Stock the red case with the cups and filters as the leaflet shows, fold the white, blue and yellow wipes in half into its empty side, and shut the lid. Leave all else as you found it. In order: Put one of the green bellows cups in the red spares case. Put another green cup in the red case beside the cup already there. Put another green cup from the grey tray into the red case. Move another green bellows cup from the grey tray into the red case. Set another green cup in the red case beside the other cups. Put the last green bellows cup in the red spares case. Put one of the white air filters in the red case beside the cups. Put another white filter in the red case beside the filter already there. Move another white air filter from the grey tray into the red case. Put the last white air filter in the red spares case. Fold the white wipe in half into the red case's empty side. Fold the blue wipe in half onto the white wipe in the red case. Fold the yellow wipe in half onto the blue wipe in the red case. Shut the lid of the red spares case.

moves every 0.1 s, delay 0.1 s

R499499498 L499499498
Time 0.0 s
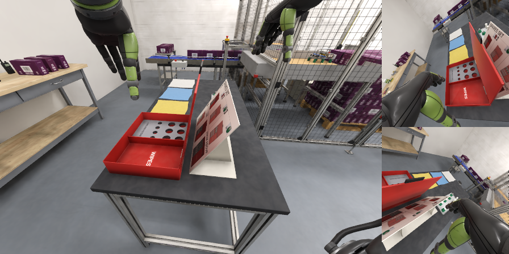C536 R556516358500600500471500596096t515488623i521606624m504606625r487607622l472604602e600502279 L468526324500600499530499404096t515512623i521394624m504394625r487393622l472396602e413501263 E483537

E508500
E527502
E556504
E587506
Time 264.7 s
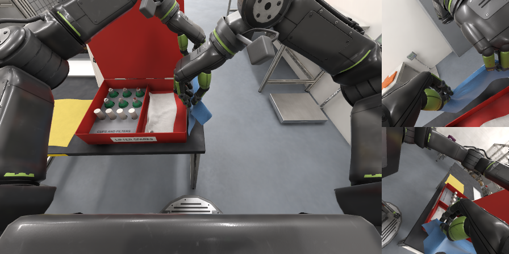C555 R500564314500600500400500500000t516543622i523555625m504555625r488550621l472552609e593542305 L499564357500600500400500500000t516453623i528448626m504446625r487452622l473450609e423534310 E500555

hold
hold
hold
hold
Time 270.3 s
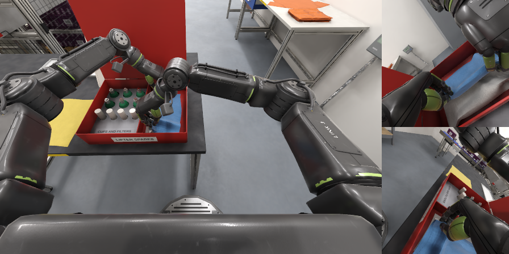C555 R463603324500600500400500501000t516543622i523555625m504555625r488550621l472552609e562563313 L464603368500600499400500501000t516453623i528448626m504446625r487452622l473450609e408555305 E500555

R497506499 L497507499
R500502499
hold
hold
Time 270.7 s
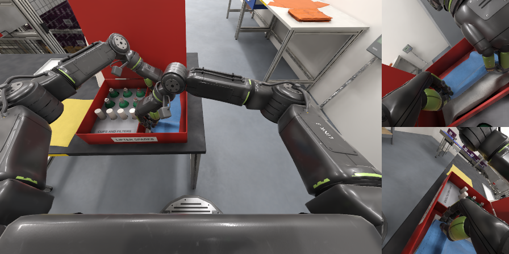C555 R462606325500600500400500501000t516543622i523555625m504555625r488550621l472552609e561564313 L463606368500600499400500501000t516453623i528448626m504446625r487452622l473450609e407557304 E500555

hold
hold
hold
R502499499 L502498500
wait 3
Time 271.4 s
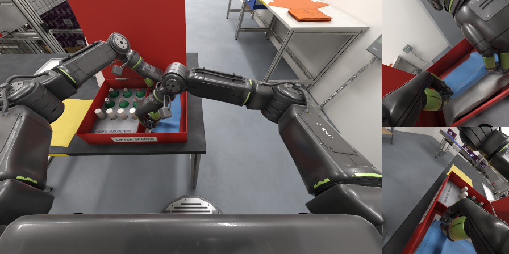C555 R462606325500600500400500501000t516543622i523555625m504555625r488550621l472552609e561565313 L463605368500600499400500501000t516453623i528448626m504446625r487452622l473450609e407557305 E500555

hold
R501498498t502522490i497486494 Lt503477488m500506497
R501497498t501512495i498493497m500498499r499505501l500505501 L501498499t501488494i493508496m500501499r500494500l499495500
R501497499t500495500i499504499m500506500r500510500l500511501 L501497499t500507500i494495499m500493500r500486501l499488500
Rt499486502i500509500m500510501r500514501l500514500e500496501 Lt500518502i495488500m500489501r500484500l499485500
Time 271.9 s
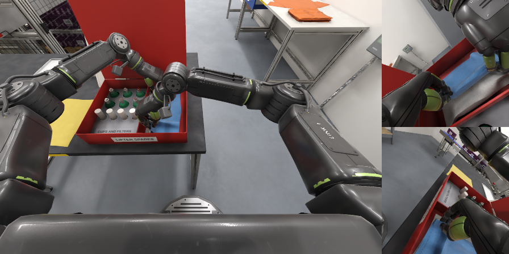C555 R463605325500600500400500501000t515543622i521556625m504556625r487553622l472554610e561564313 L463605368500600499400500501000t514453623i525447626m504445625r487449622l472447609e407557305 E500555

R501498499t500484502i499510500m500510500r500510500l500508499 L501497499t502520502i498487500m500490501l500490500
R501497499r500506500l500506499 Lt501515501i498491500r500494499l501493500
Rt500496500i500502500m500502500 L501497499t500505500i499497500m500499500r500498500
R501497499
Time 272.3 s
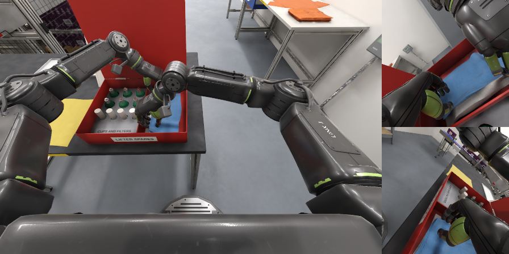C555 R462604324500600500400500501023t515528624i521566625m504566625r487565622l472566609e561563313 L463604368500600499400500501024t515473624i521434625m504434626r487435621l472434609e407557305 E500555

R501497499t500501500 L501497499t500499500i500501500
L501497498
R501498499
R501497499 L501498499
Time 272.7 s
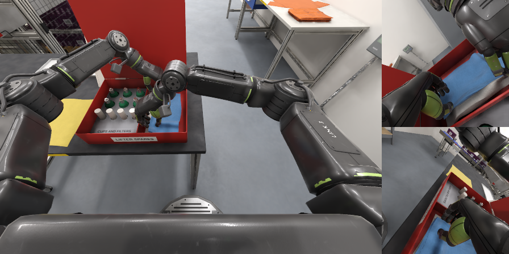C555 R462604324500600500400500501022t515528624i521565625m504566625r487565622l472568609e561562313 L463604368500600499400500501023t515472624i521435625m504435625r487434622l472433609e407556305 E500555

L501498499
hold
hold
R502493499 L502492499
R504486499 L504485499
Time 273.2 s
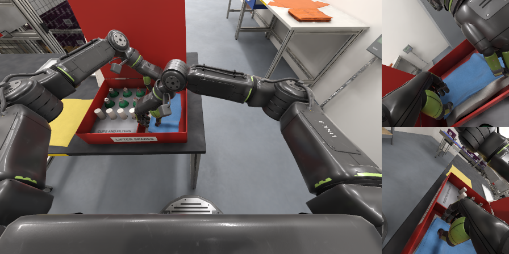C555 R462603325500600500400500501022t515528624i521565625m504566625r487565622l472568609e561562313 L463603368500600499400500501022t515472624i521435625m504435625r487434622l472433609e407556305 E500555

R507479498 L507478498e502487501
R509474498 L509474497
R511471498 L511471497
R513471497 L513471497
